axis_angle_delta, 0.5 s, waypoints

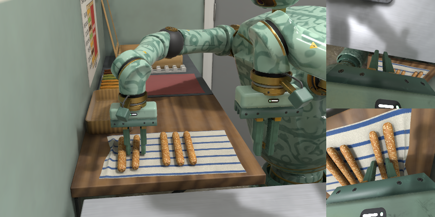R 613 74 17, 0 1 -100, 95 -31 0, 27. L 434 344 122, 0 1 -100, 95 -30 0, 12. Base. Camera 810 809 448, -32 -86 -39, -93 36 -2

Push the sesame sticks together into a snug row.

right position: -2.0 0.4 2.9; rotation: 0.07 -0.04 1.00 0.1
left position: 0.0 0.0 0.0
base: 0.0 0.0 0.0
